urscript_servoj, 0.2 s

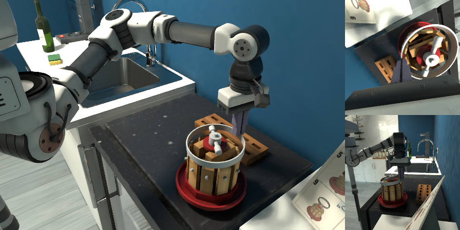R joints -28 110 82 107 71 90 -153, 656 -223 181, 4 -1 -100, -95 30 -4, 3. Torso joints 656. Base. Camera 175 -510 568, 56 63 -54, 75 -67 0
servoj([-0.4930, 1.9211, 1.4379, 1.8619, 1.2323, 1.5722, -2.6618])
rq_move(249)
set_torso([0.656])
set_base([0.000, 0.000, 0.0000])

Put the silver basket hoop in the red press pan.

servoj([-0.4888, 1.9076, 1.4434, 1.8559, 1.2272, 1.5755, -2.6325])
rq_move(255)
set_base([0.000, 0.000, -0.0003])
